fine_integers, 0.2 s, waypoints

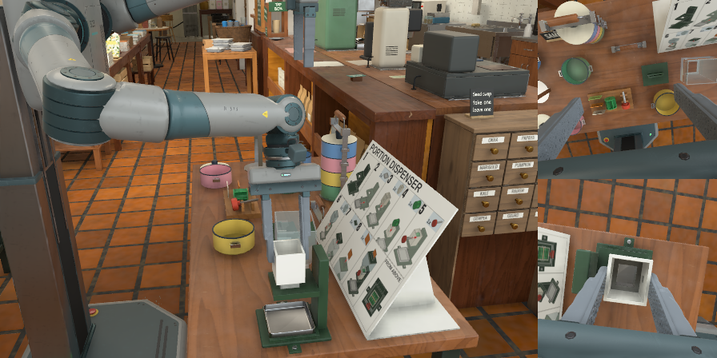R 542 -586 166, 1 -26 -97, -100 -1 0, 53. L 663 -103 458, 0 0 -100, 0 -100 0, 128. Base. Camera 418 -1348 624, 11 92 -37, 99 -12 -2
54213,-58643,16586,20955,-20748,2768,5347,66263,-10329,45838,-31394,-22,41,12800,0,0,0

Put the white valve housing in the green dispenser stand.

54246,-58589,15248,20978,-20766,2770,4353,66277,-10322,45829,-31392,-22,33,12800,2,-6,0
